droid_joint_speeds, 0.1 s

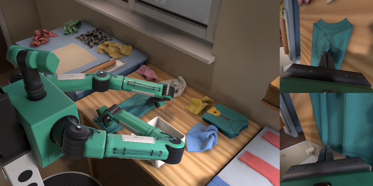R joints 73 39 -95 134 -116 43 -82, 361 29 29, -1 71 -70, -1 -70 -71, 4. L joints 82 -23 -98 28 62 -116 46, 674 -55 35, -1 70 -72, -1 -72 -70, 3. Torso joints 493. Base. Camera -238 -954 1114, 53 57 -62, 73 -68 0

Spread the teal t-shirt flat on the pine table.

[0.00, -0.02, 0.00, -0.02, 0.00, 0.00, 0.00, 0.94, 0.00, 0.08, 0.02, 0.15, 0.01, -0.03, 0.07, 0.95, 0.000, 0.000, 0.000, 0.00]
